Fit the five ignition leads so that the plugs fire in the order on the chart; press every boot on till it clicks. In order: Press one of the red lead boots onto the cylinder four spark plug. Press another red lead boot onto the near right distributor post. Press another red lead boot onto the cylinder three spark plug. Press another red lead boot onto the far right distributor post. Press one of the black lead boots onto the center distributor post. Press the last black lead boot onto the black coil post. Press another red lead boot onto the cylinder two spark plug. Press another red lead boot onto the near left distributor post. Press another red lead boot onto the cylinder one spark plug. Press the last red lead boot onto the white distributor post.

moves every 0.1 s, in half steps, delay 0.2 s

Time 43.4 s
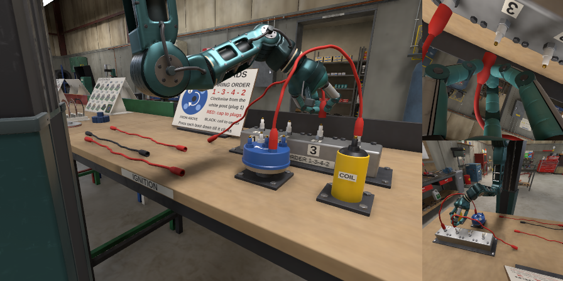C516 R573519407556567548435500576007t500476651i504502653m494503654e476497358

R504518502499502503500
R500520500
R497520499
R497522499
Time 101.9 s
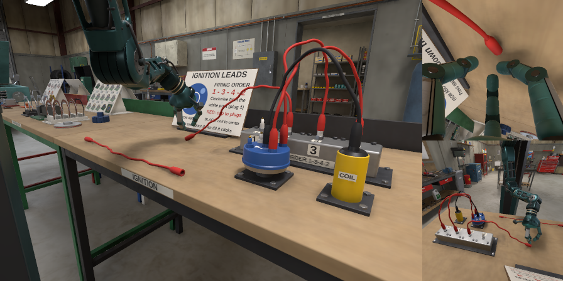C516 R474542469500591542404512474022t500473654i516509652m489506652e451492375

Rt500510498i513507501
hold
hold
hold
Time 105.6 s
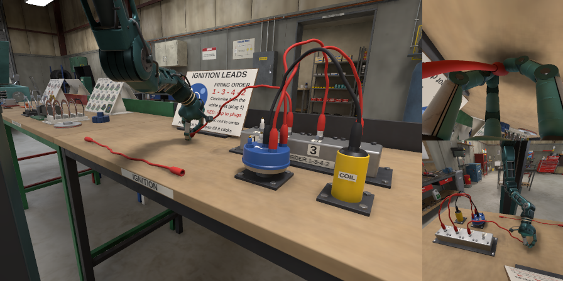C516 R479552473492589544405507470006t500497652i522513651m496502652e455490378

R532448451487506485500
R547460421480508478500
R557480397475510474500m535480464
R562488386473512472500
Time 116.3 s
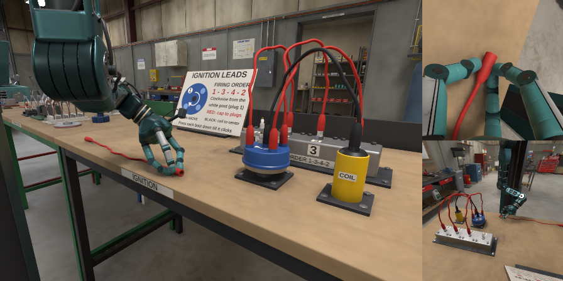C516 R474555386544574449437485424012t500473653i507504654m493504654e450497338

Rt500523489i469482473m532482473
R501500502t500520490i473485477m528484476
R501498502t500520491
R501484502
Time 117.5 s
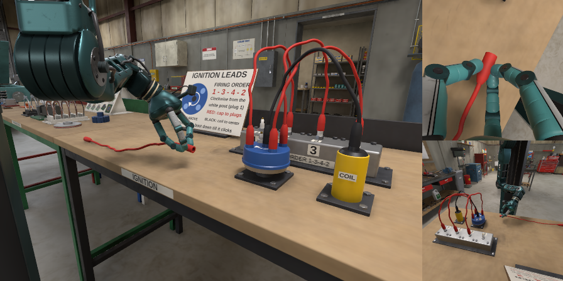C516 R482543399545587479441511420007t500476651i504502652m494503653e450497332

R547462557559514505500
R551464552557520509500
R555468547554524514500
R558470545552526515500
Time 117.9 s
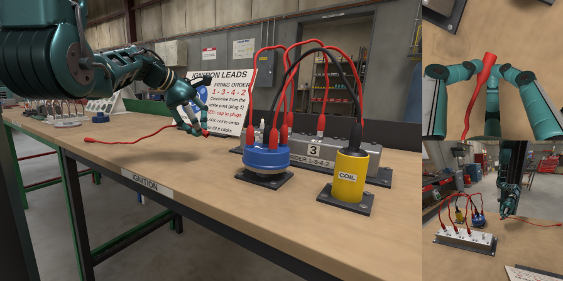C516 R491535412542590513436540435007t500476651i504502652m494503653e447496328

R558472545549530517500
R558474545546532521500
R561476543543534524500
R562476537542536525500t500522489i469482472m532481471
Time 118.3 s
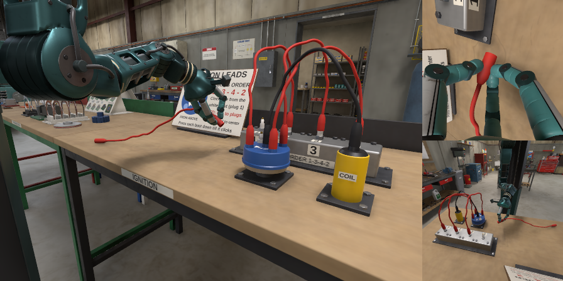C516 R504529424536585539418549470007t500476651i504502652m494503653e445497335

R564472533538538527500t500518492i473484477m529483476
R568470528537538528500t500520491i471483475m530482474
R572468523534540528500
R572466516534542528500t500519491i473484476m529483475
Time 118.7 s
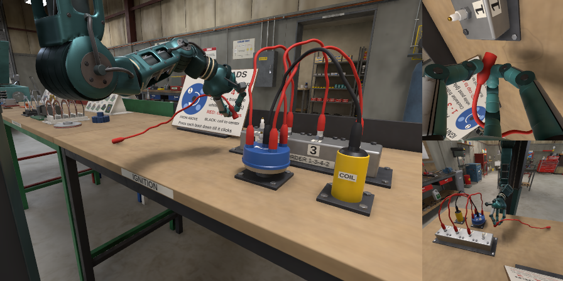C516 R518523431532578554407535505007t500476651i504502652m494503653e450497345

R572468513534540528500t500522489i470483472m532481471
R569478508533538526500t500519491i473484476m529483475
R561488504528534522500
R542504500517524515500
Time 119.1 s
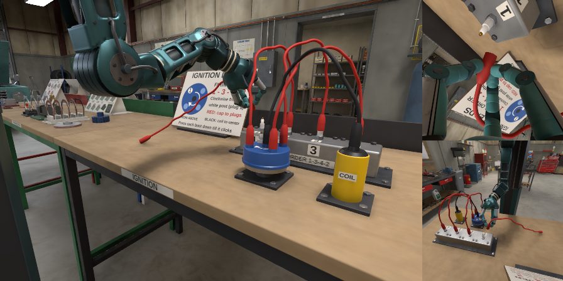C516 R531517434534571562407515534007t500476651i504502652m494503653e456497353

R522518500508512509500
R507516500
hold
R500500500
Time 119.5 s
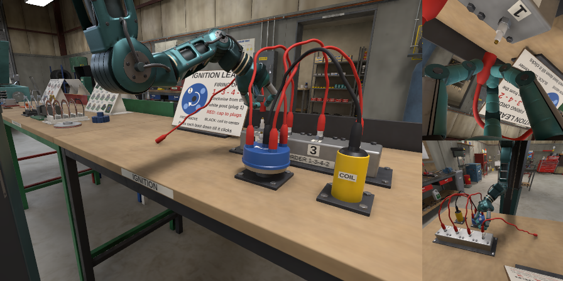C516 R539519434536567565412501548007t500476651i504502653m494503653e460496357

hold
hold
R499508498507506503500
R501516497511510505500
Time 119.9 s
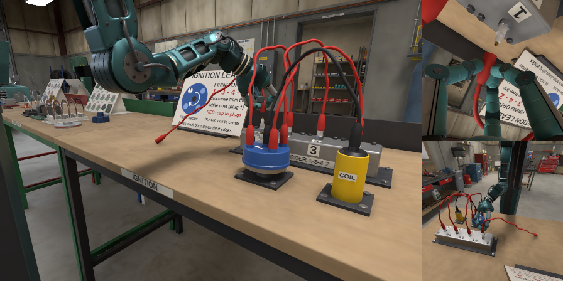C516 R539519434536567564412501548007t500476651i504502653m494503653e460496357

R501520497509508503500
R500520500
R500522500501500502500
R500522500
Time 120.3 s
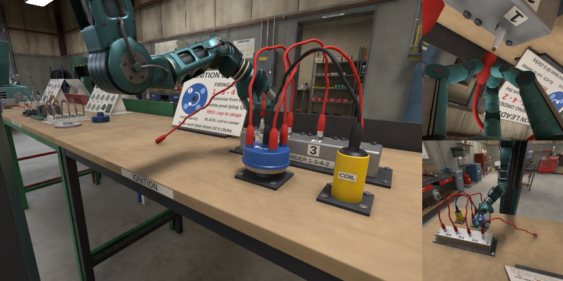C516 R539522434538564566415497552007t500476651i504502653m494503653e459496356

R500520500
R500518500
R500520500t500520490i471483474m531482473
R500522500t500523488i468482470m534481469
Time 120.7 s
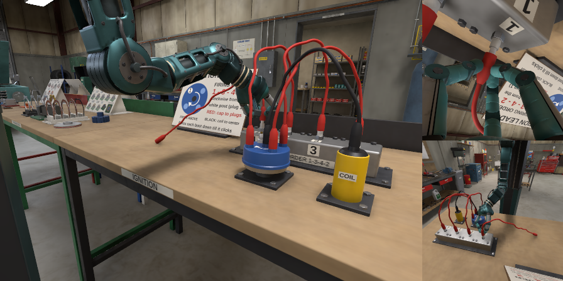C516 R539526434537564567415496552007t500476651i504502652m494503653e459496356

R501524502t500526486i466480466m536479464
R502526503t500527485i465480464m537478462
R502530503
R502530503t500527486
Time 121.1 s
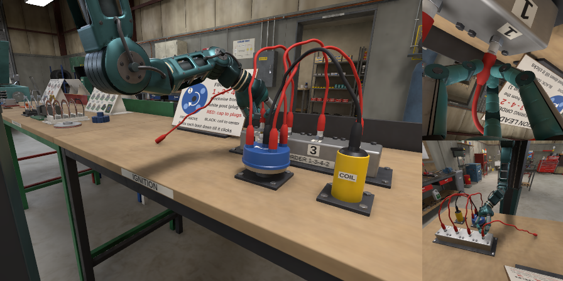C516 R539528435538563567415496552007t500476650i504502652m494503653e459496356

R502526503
R502524503
R503518501
R503510501
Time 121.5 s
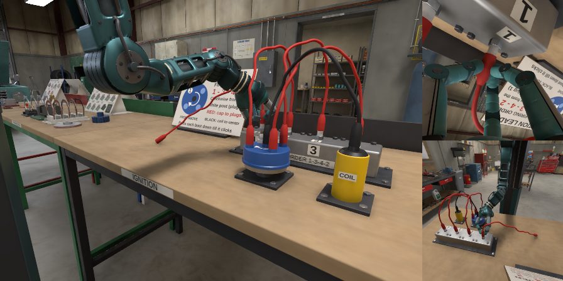C516 R539529435539563567415497552007t500477650i504502652m494503653e459496356

R502504499
R501500497
R501498497
hold
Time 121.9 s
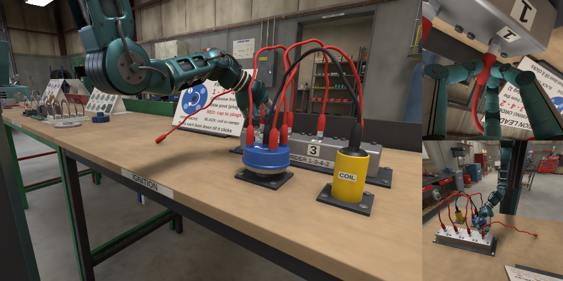C516 R539528435538564567415496552007t500477650i504502652m494503653e459496355

hold
Rt500528485m536479463
hold
hold
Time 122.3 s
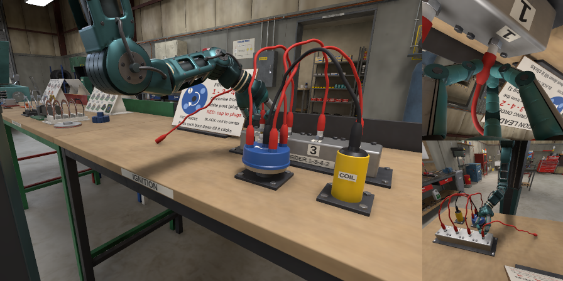C516 R539528435537565567415496552006t500476650i504502652m495503653e459496355

hold
Rt500513494i476486479m526485478
Rt500483499i507504500m495503499
Rt500484499
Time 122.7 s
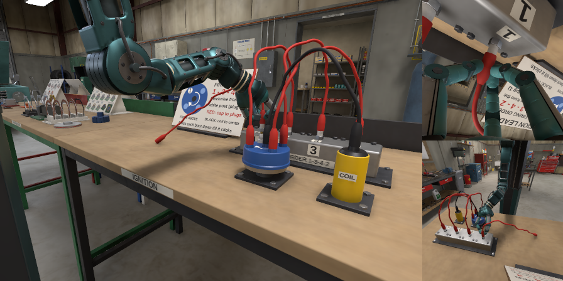C516 R539528434537565567415496552007t500476650i504502652m494503653e459496355

Rt500484499
Rt500493501
Rt500502502m498501501
Rt500506502m498501501
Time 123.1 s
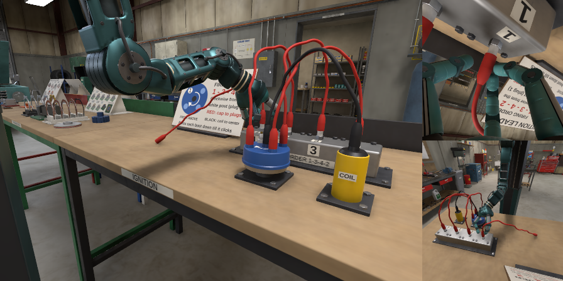C516 R539528434537565566415496552026t500459649i510506652m490506652e459496355

hold
Rm501500500
Rt500500501
Rt500499501
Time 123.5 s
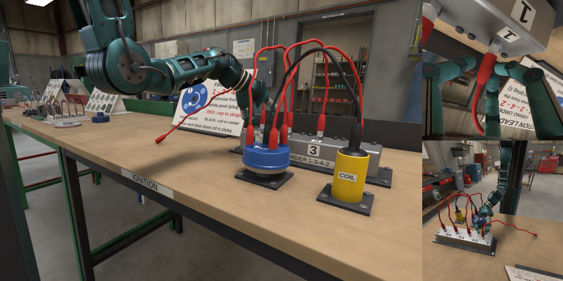C516 R539528434537565566415496552024t500465651i511506652m488507653e459496355

hold
Rt500499500
R494492492
R484484484
R456480479494494502500
R427482483488486504500
R400498496482480505500
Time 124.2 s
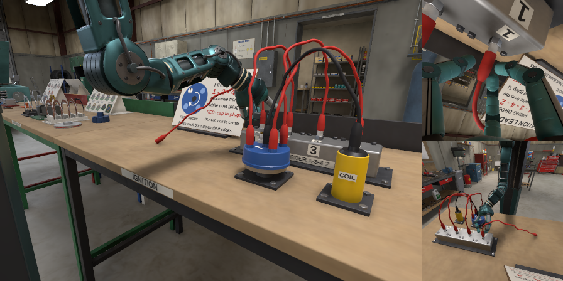C516 R537526432537565566415496552024t500464652i511506652m489506653e456497353

R387518513477474506500
R380532520475470505500
R380536520472470505500
R379534516471468503500
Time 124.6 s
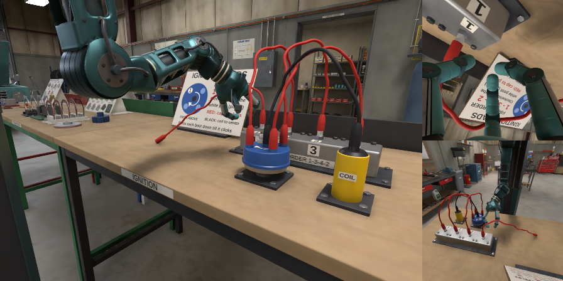C516 R519526432527573562409499541024t500463652i511506652m489506653e452497349

R380530513470466502500
R376524511468464500500
R375514513467464498500
R378496528469464497500
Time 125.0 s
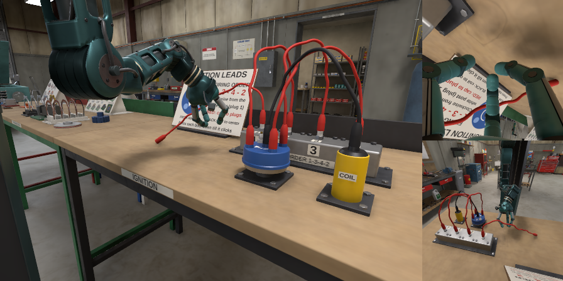C516 R494533435513585550402503520024t500463652i511506652m489506653e450497347

R384480544471464496500
R388478556473462497500
R392486565476458500500
R407504579477458502500
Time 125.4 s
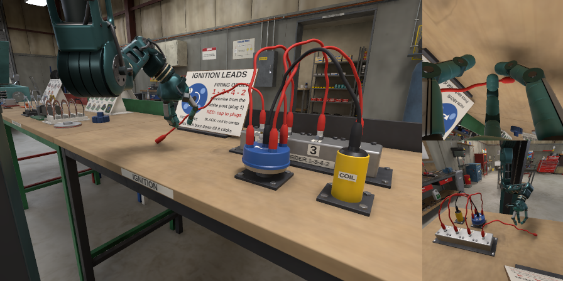C516 R469534439506594533400508494024t500464652i511506652m489506653e449497355

R426518590481460504500
R457530586485468506500
R483538570491480504500
R498538543497490502500
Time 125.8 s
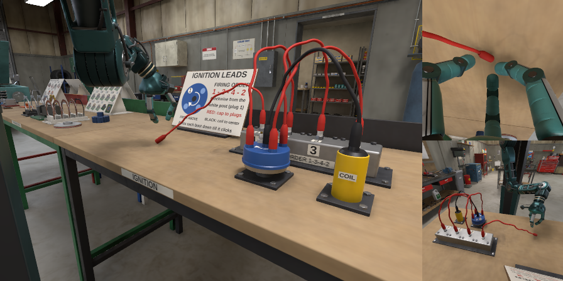C516 R448535456498599516407504462024t500464652i511506652m489506653e443490378

R501532519499496503500
R502520503
hold
hold
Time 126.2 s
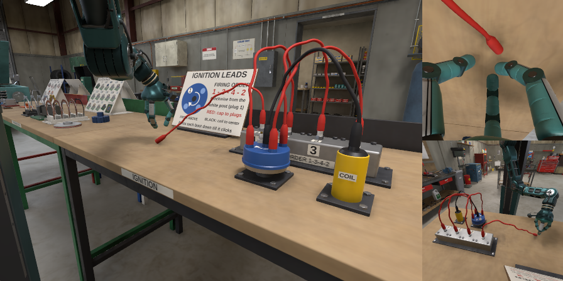C516 R447541464495599512410501456024t500464652i511506652m489506653e443487384

hold
Rt500510500i510506500
Rt500512503i508505499
Rt500512503i509505499
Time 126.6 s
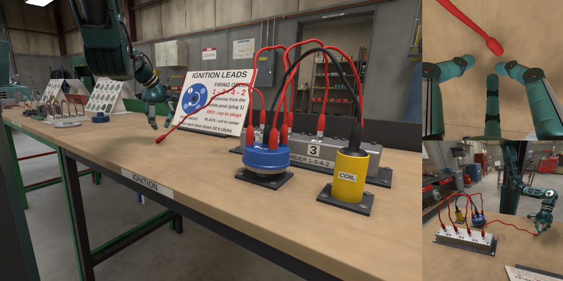C516 R447542464495599512410501456024t500464652i511506652m489506653e443487384

Rt500515500i511506500
Rt500514498i513507501
Ri511507501
hold
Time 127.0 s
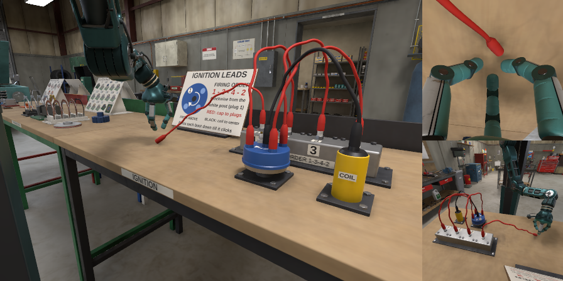C516 R447542464495599512410501456022t500478655i521512651m489506653e443487384

hold
hold
R507514503501498504500
R513528505502494510500
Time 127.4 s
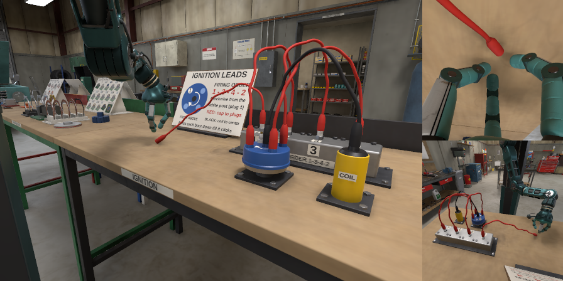C516 R447542464495599512410501456024t500488653i532518652m489506653e443487384

R517536503502494510500
R516534501501496509500
R510530500
R507524500
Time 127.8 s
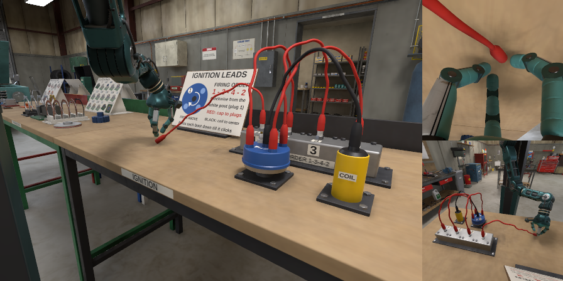C516 R449548465489599513412496453024t500488653i532518652m489506653e445488383

R504516499
R504512499
hold
hold
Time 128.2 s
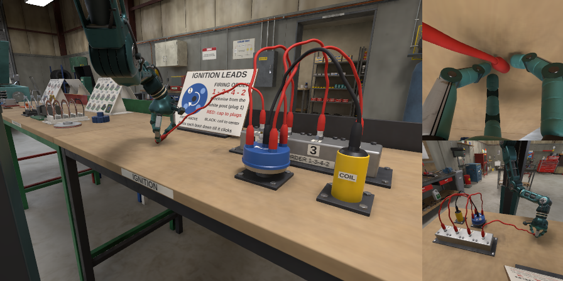C516 R451552465487598513412495453024t500488653i532518652m489506653e446488383

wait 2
Rt500503500i498499500m503498500
Rt500505500i496498500m505497500
Rt500505500
Rt500505500i496498500m505497499
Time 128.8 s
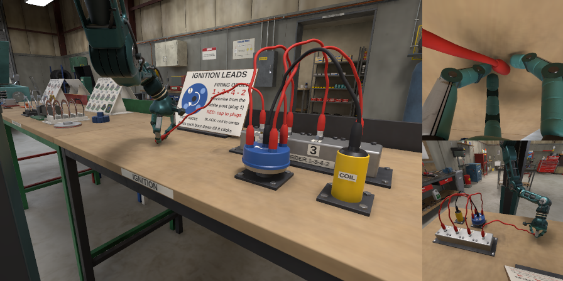C516 R451553465487598513412495453022t500489653i531518652m490506653e447488383

Ri496498500
Ri496498500
Ri496498500
Ri496498500
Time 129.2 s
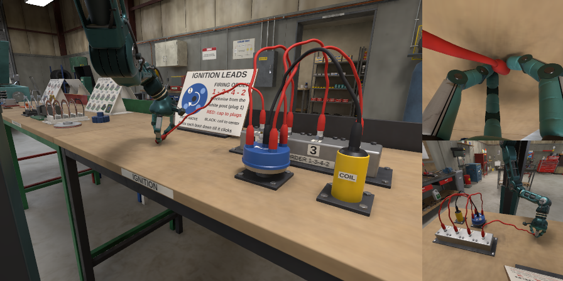C516 R451553465487598513412495453014t500493654i527515652m493504654e447488383

Ri499499500
Rt500514492i486492494m517490489
Rt500525484i472484484m530483476
Rt500532476i463479474m538478462
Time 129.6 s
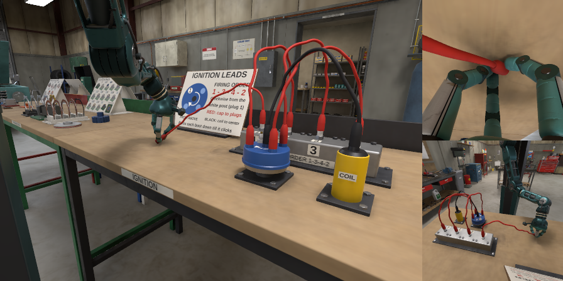C516 R451553465487598513412495453011t500493653i524514652m493504654e447488383

Rt500528478i463479473m533481466
Rt500529478i465480475m534480465
hold
hold
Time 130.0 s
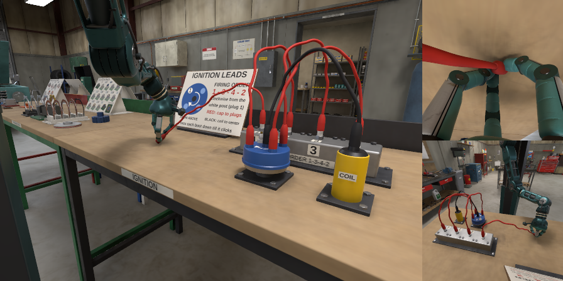C516 R451553465487598513412495453005t500497652i522513651m497502651e447488383

hold
hold
R502486499m533481466
R505470497499502498500
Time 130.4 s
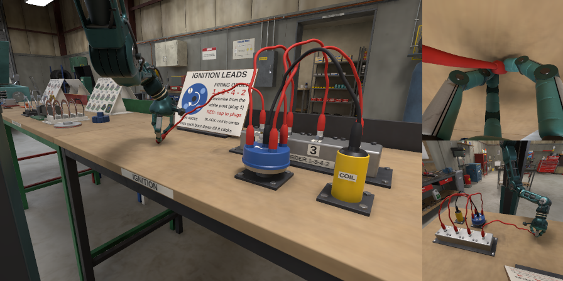C516 R451553465487598513412495453005t500497652i522513651m497502651e447488383

R524452486497506495500
R547446470490512490500
R573458447484518484500t500530477
R589476431479524480500m533481467
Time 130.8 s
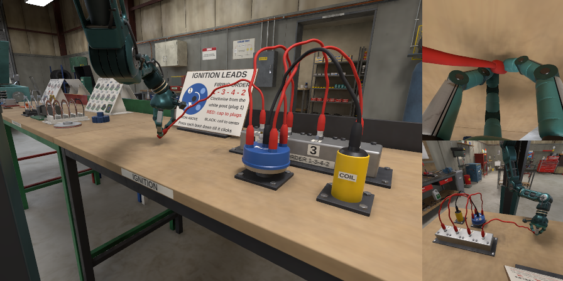C516 R454546463490599512411496455005t500495653i522513651m498501651e447488382

R596486421475528478500
R595486419475530478500
R593478421477532477500
R591470420478534476500
